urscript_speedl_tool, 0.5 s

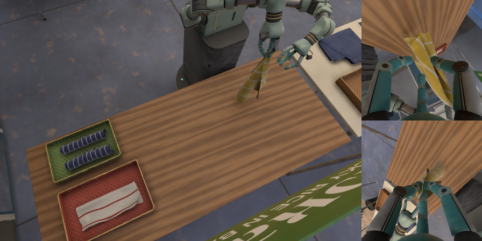R 398 756 626, 16 91 -38, -37 42 83, 0, tips 0 -6 148, 7 6 148, -4 7 148. L 559 931 706, -65 62 -44, 49 -10 -87, 45, tips 0 30 147, 26 -15 146, -27 -15 146. Base. Camera 1203, 0 93 37, 100 -1 0

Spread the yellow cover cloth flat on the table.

speedl(in_tool([0.000, 0.001, -0.002, -0.01, 0.01, 0.00]), a=5) # right
rq_move(217) # right
set_thumb([0.000, 0.000, 0.000]) # right
set_index([0.000, 0.000, 0.000]) # right
set_middle([0.000, 0.000, 0.000]) # right
speedl(in_tool([0.001, -0.001, 0.001, 0.00, 0.00, 0.00]), a=5) # left
rq_move(175) # left
set_thumb([0.000, 0.000, 0.000]) # left
set_index([0.000, 0.000, 0.000]) # left
set_middle([0.000, 0.000, 0.000]) # left
set_base([0.000, 0.000, 0.000])
